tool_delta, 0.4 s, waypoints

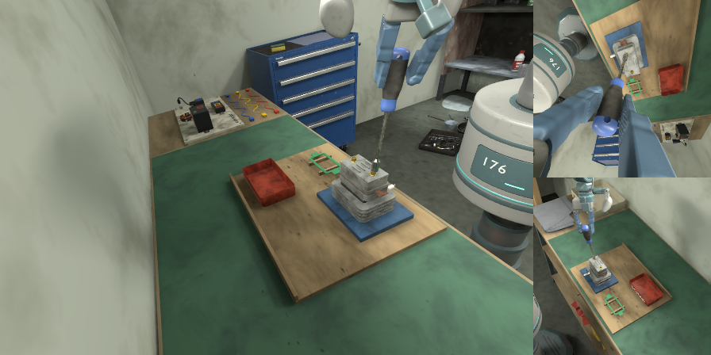R 175 149 458, 1 91 41, -97 -9 23, 31. Base. Camera 1317, -9 57 82, 99 16 0

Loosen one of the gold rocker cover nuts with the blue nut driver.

R507514501504498498486
